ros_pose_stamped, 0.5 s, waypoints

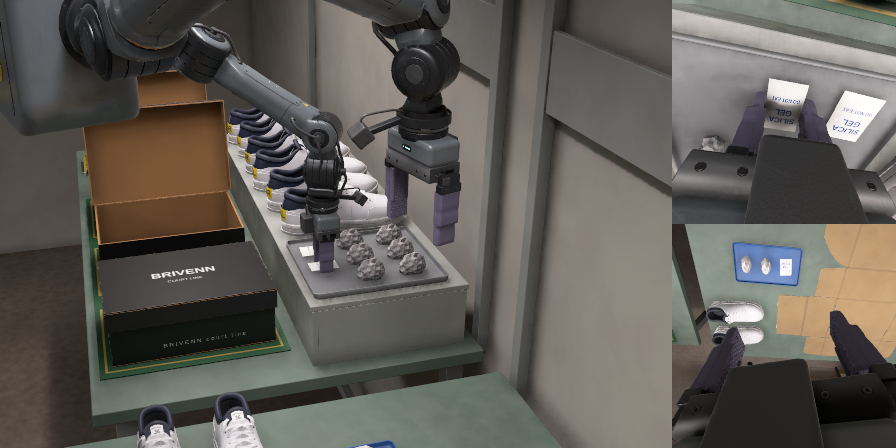R 331 -489 522, 0 0 -100, 0 -100 0, 94. L 527 98 153, 0 0 -100, 26 96 0, 37. Base. Camera -319 -1342 1004, 47 78 -42, 85 -52 0
right_pose: {position: {x: 0.3314, y: -0.4893, z: 0.5215}, orientation: {x: 1.000, y: 0.000, z: 0.000, w: 0.000}}
right_gripper: {position: 0.0940}
left_pose: {position: {x: 0.5274, y: 0.0978, z: 0.1530}, orientation: {x: -0.133, y: -0.991, z: 0.001, w: 0.000}}
left_gripper: {position: 0.0374}
base: {forward: 0.0000, left: 0.0000, turn_left: 0.000}

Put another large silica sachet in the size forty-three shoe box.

right_pose: {position: {x: 0.3311, y: -0.4893, z: 0.5215}, orientation: {x: 1.000, y: 0.000, z: 0.000, w: 0.000}}
left_pose: {position: {x: 0.5126, y: 0.1374, z: 0.1862}, orientation: {x: -0.133, y: -0.991, z: 0.001, w: 0.000}}
left_gripper: {position: 0.0346}
base: {forward: -0.0001, left: -0.0002, turn_left: 0.000}
